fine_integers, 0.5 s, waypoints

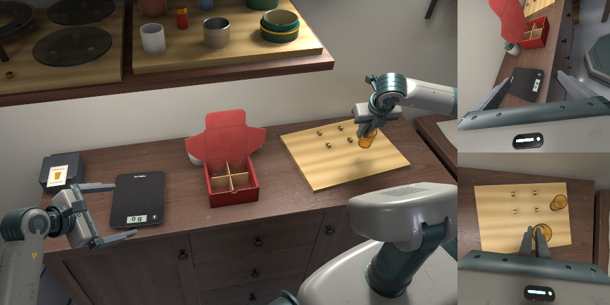R 514 -418 146, 29 -19 -94, -38 -92 7, 9. L 544 382 180, 34 -67 -66, -92 -10 -38, 128. Base. Camera -77 363 961, 63 -30 -72, -44 -90 -1
51430,-41784,14585,29126,-5653,4918,909,54409,38240,17970,18289,-19415,11644,12800,0,0,0

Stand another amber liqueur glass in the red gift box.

54819,-20867,15205,29319,-4971,4961,759,54439,38344,17915,18281,-19415,11659,12800,0,1,-2
